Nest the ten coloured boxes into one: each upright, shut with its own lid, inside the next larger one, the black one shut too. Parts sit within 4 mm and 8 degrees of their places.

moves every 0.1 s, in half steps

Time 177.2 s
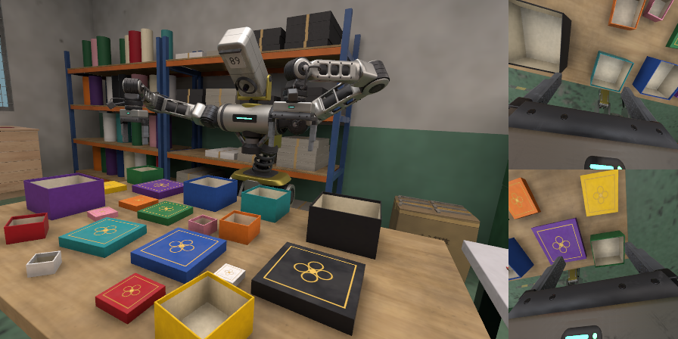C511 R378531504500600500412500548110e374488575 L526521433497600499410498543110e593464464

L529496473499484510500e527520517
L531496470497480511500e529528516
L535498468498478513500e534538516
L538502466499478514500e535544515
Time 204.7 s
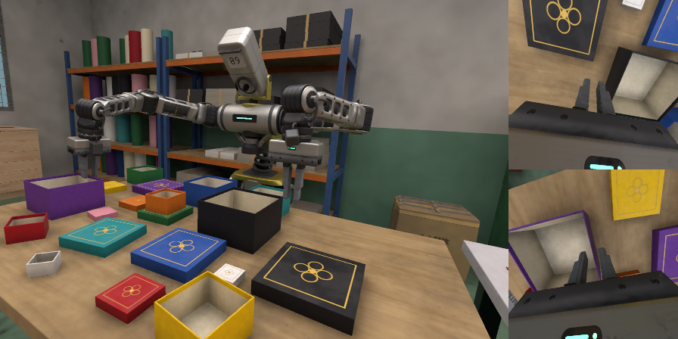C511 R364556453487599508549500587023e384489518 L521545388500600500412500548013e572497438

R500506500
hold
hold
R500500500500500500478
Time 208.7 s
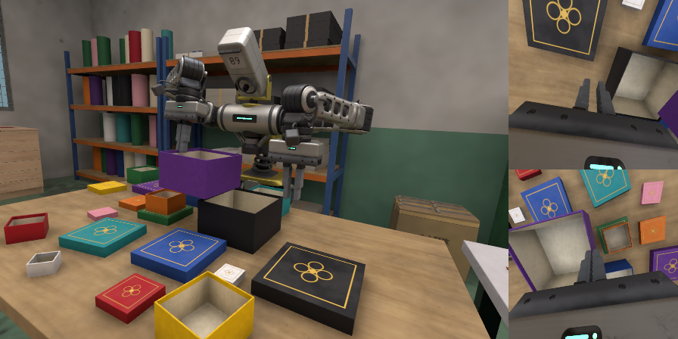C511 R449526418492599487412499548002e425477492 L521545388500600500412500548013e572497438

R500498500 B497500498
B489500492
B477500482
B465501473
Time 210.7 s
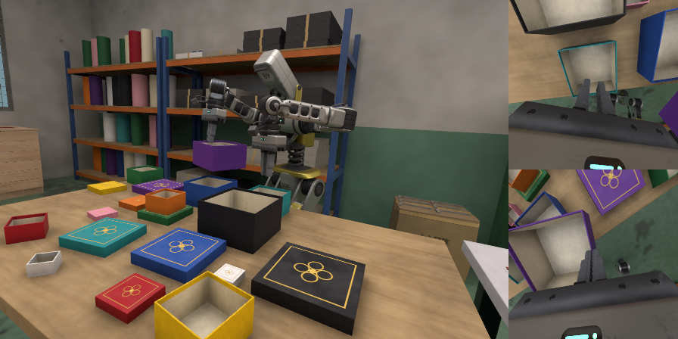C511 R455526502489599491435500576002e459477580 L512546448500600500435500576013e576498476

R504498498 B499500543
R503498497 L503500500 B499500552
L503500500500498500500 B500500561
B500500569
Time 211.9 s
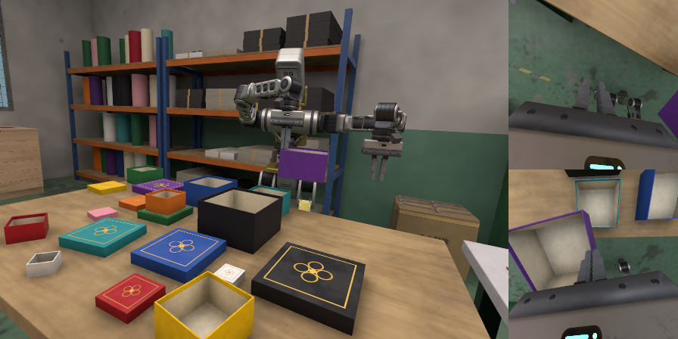C511 R528526467496599486404500527002e486477534 L604546454500600500403500526013e641498512

B500500543
R498498500 B500500532
L498500498 B500500519
R498500500 B501500507
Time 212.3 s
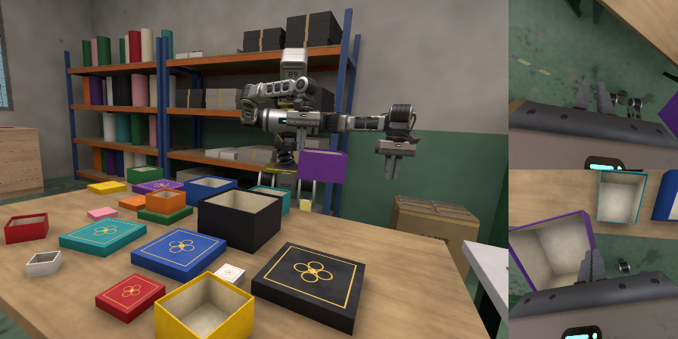C511 R539526466497599485402500519002e493477528 L616546459500600500402500518013e650498522

R496500501 L496500499500502500500 B508500495
B519500485
B533499476
L497502496 B545499469
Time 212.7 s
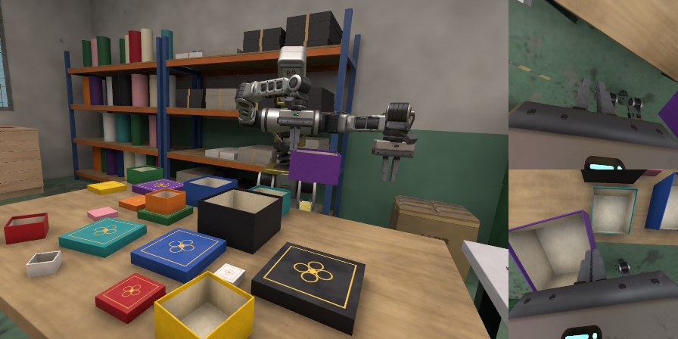C511 R529526457496599485403500524002e488477523 L607546446500600500403500524013e645498511

R497502497 B554498462
B560498457
B563497454
B563497454
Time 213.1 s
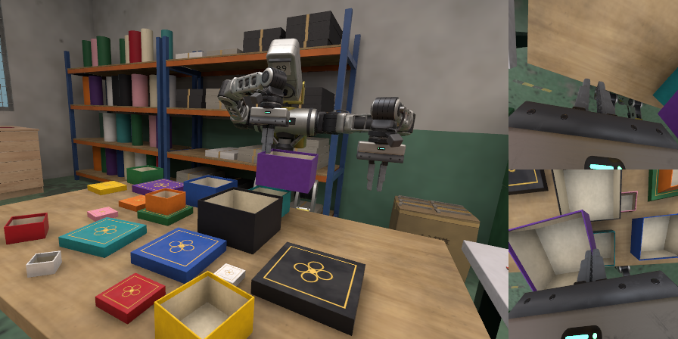C511 R504526435495599486407500536002e473477507 L579546414500600500407500536013e627498475

B561497456
B556498460
B548499465
B537499473
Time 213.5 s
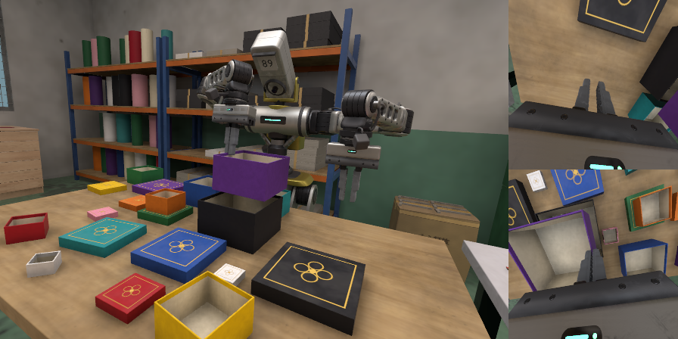C511 R480526419493599487412500547002e456477493 L552546389500600500411500547013e605498443

B525499482
R504496503 L504498503 B512500491
hold
hold
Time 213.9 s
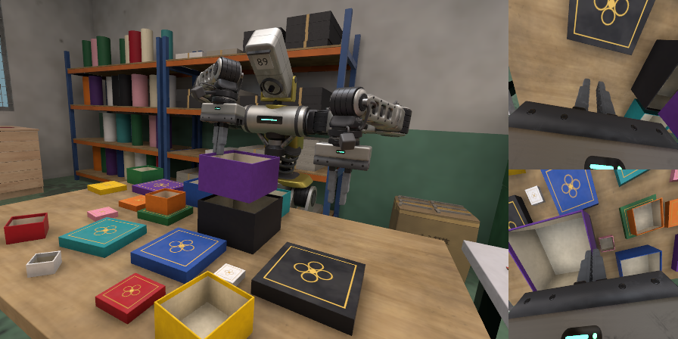C511 R474526416493599487413500549002e451477489 L546546385500600500413500549013e598498434

hold
hold
hold
hold
R505500497500498500500
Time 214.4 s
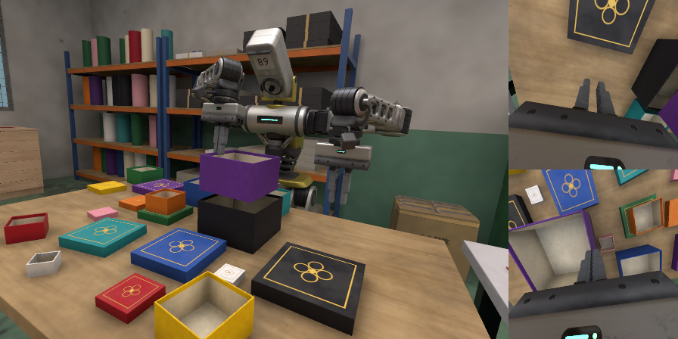C511 R475526416493599487413500549002e451477490 L547546385500600500413500549013e598498435

R509504495
R509508495500498500500
R503510496
hold
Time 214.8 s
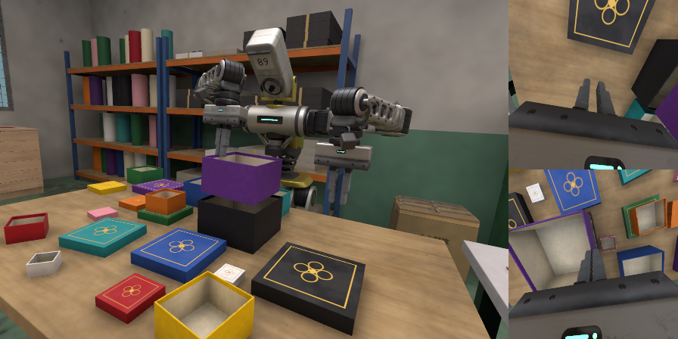C511 R476527415493599487412499548002e453478489 L547546385500600500413500549013e598498435

R500504500
R500502500
R500502500
hold
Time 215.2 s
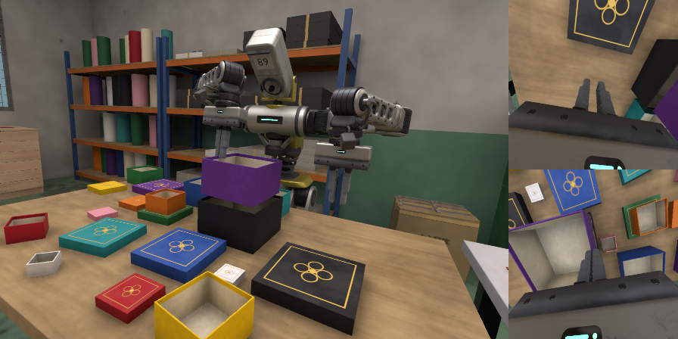C511 R476528415493599487412500548002e453479489 L546546385500600500413500549013e598498435

hold
hold
R503512501498500496500
R503526501497500495500
R502544499
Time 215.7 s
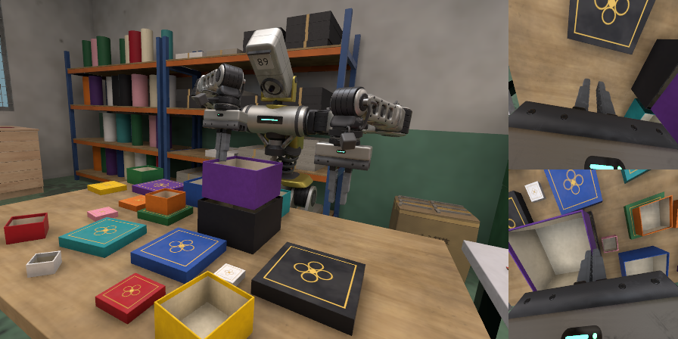C511 R477531415494599486412502548002e451480489 L546546385500600500413500549013e598498435

R502558499
R500568500
R500564500
R500552500
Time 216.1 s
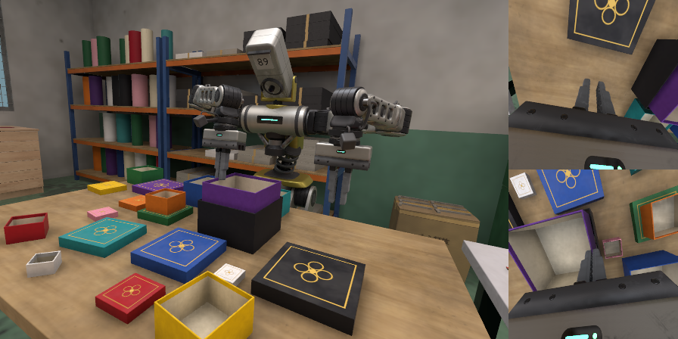C511 R477545415495599486412502548002e449486488 L546546385500600500413500549013e598498435

R500540500
R500526500
R501518502
R500508500
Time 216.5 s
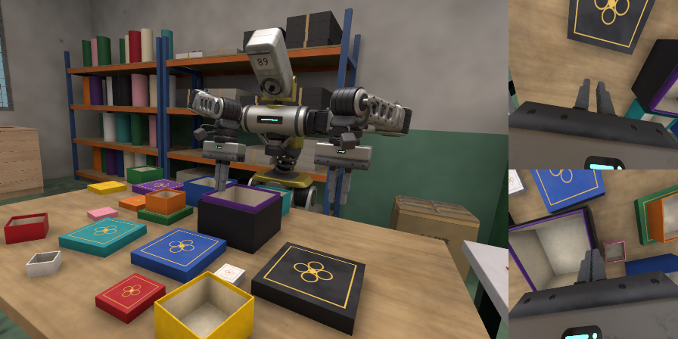C511 R477551415495599486412502548002e448489487 L546546385500600500413500549013e598498435

R500506500
hold
hold
hold
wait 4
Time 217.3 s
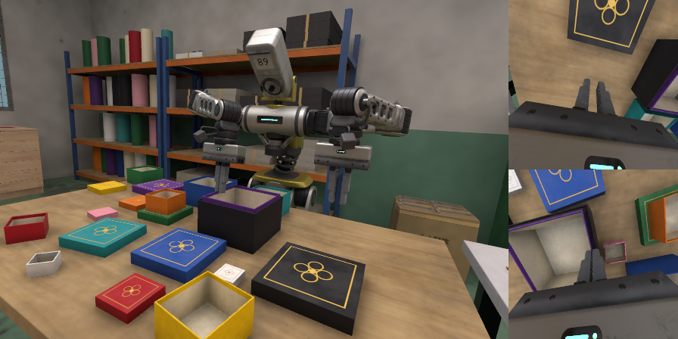C511 R477552415495599486412502548002e448490487 L546546385500600500413500549013e598498435

R501500502500500500512 L491500509500500500540
R501498502 L478500521500500500540
R495490503 L458500539500500500540
R486482508 L441500555500500500533
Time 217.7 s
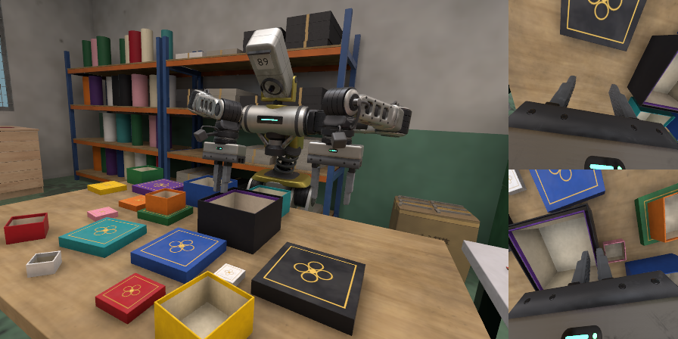C511 R476551415494599486412502548014e448489488 L542546390500600500413500549062e598498434

R465478524502500499500 L428502569
R444480540504500498500 L420502575500498500500
R425486550505500497500 L419502576e464494488
R414490556505500497500 L419502576
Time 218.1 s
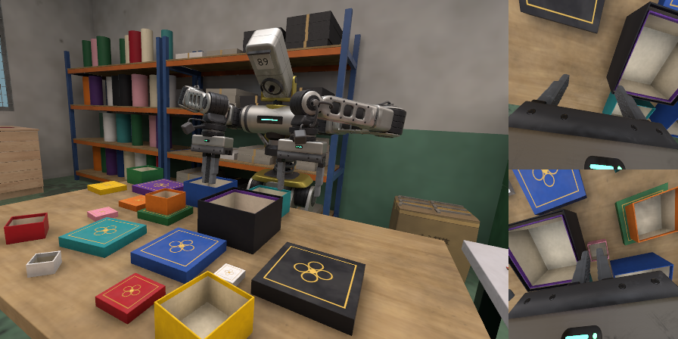C511 R465547423495599488412502548014e436486494 L526546405500600499412501548085e592498432

R412494560505500497500 L419502576
R412498560506500499500e431488558 L418502579
R412498560506500499500 L420502578
R412498560506500499500 L420502575501498502500
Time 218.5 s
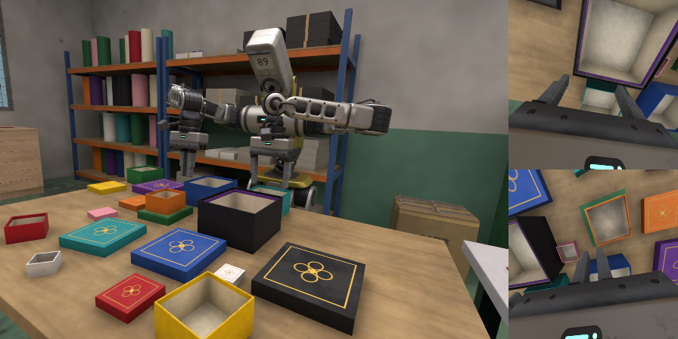C511 R446546436497600491412501548014e420483507 L508546422500600499412501548085e580498430

R412500560508500498500 L419502576e426494495
R412498560508502498500 L419502576
R412498560505502497500 L419502576
R414498559505500497500 L419502576
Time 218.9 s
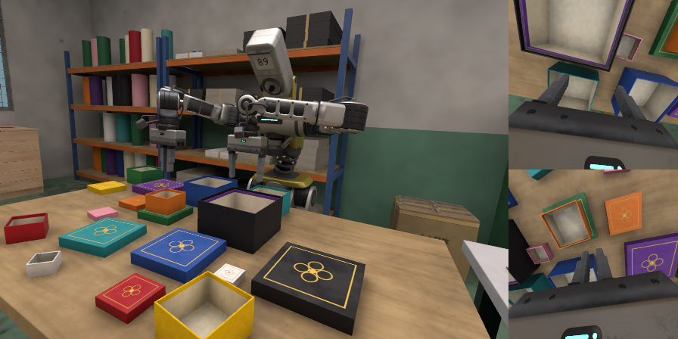C511 R428546449499600496412501548014e409484520 L491547438500600500412500547085e562497429

R420498553506500499500 L419502576500498500500
R430498547506500499500 L420502575e408492523
R449500535 L422504575
R469500522e493496520 L425504571
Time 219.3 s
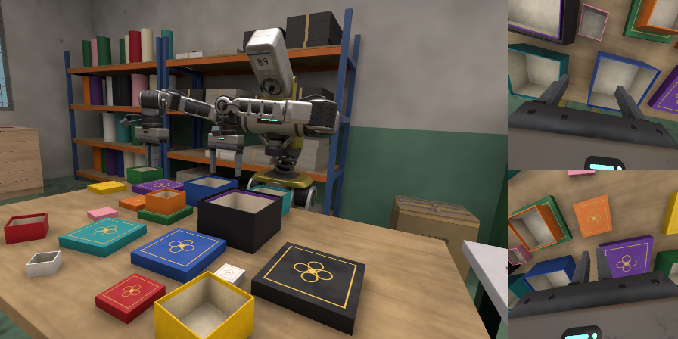C511 R413546459500600499412501548014e404486531 L474547455501600499411501546085e542496434

R487500509 L439508559
L457508542
R500500500 L473508526
L483508514
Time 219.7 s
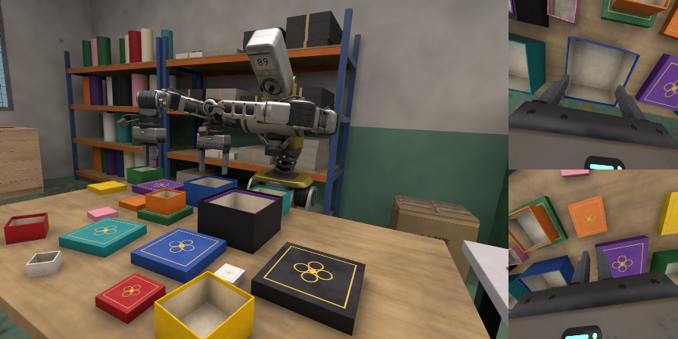C511 R411546460500600499412500548014e404485532 L464549465501600499411501546085e531497440

L492508507
L498506501
L500504500
hold
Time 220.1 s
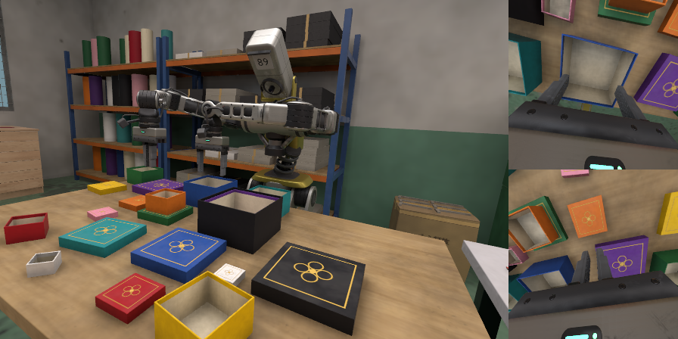C511 R411546460500600499412500548014e404485532 L462550466500600500411500546085e530498440

hold
hold
hold
L500512500
L500526500500498500500
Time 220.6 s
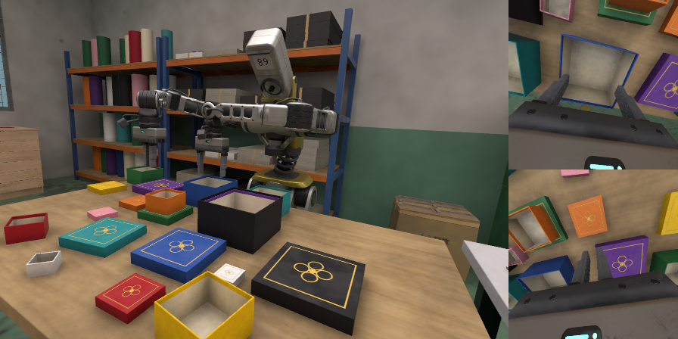C511 R411546460500600499412500548014e404485532 L462552466500600500411500546085e530498440

L500544500
L500554500
L500552500
L500542500
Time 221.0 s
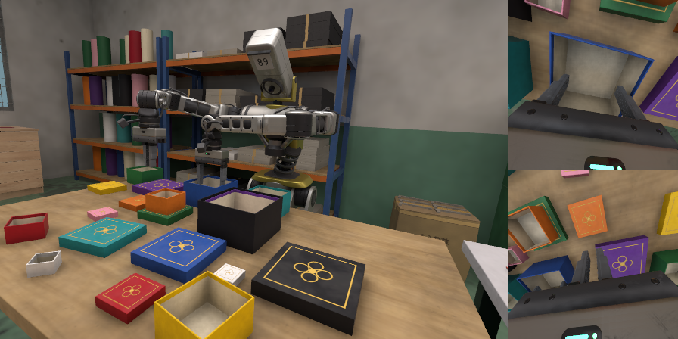C511 R411546460500600499412500548014e404485532 L462563466500600500411500545085e530504440

L500530500
L500520500
L500510500
L500506500501500502521
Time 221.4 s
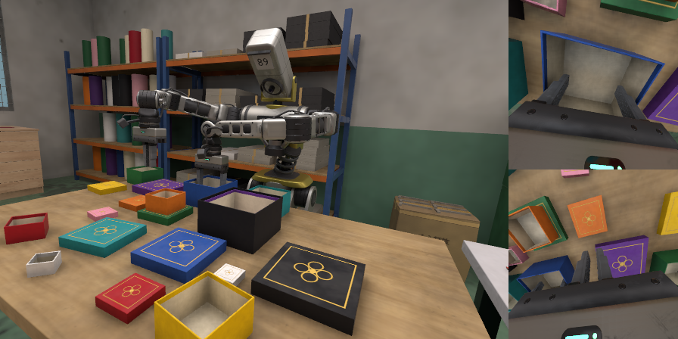C511 R411546460500600499412500548014e404485532 L462566466500600500411500545085e530507441

L500504500
L500502500500500500500
hold
L500498500
L500490500e502488499
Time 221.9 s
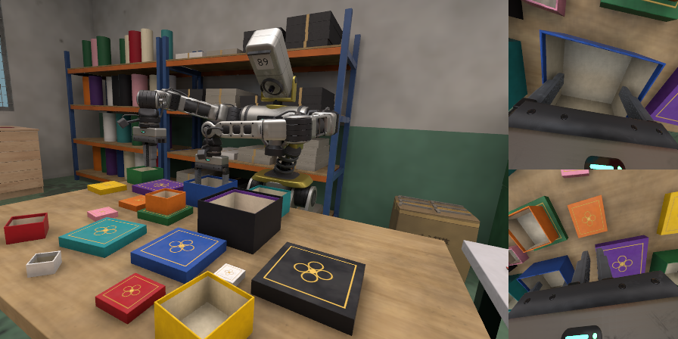C511 R411546460500600499412500548014e404485532 L462567466500600500411500545102e530507440

L500474500e497476499
R500500500 L501448497e501468497
L503426494
L509412484
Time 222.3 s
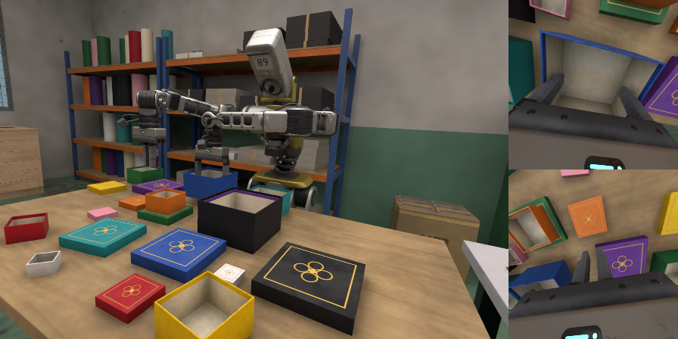C511 R411545460500600499412500548014e404485532 L463557465500600500411500545102e531501440

L516416471
L524424453
L533438436
L543458420
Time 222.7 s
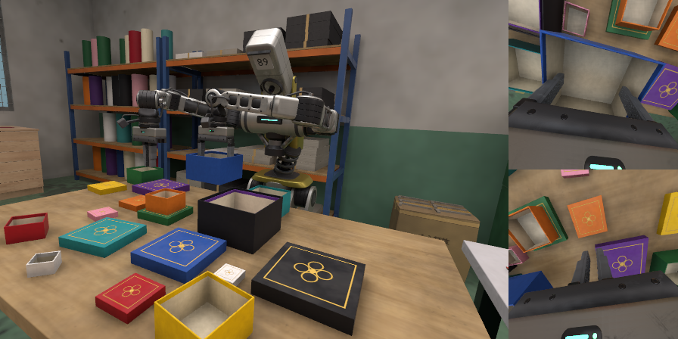C511 R411546460500600499412500548014e404485532 L468540455500600500411500545102e537493437

L546476409500502500500
L550490404e559494479
L550498404e557494483
L549500402
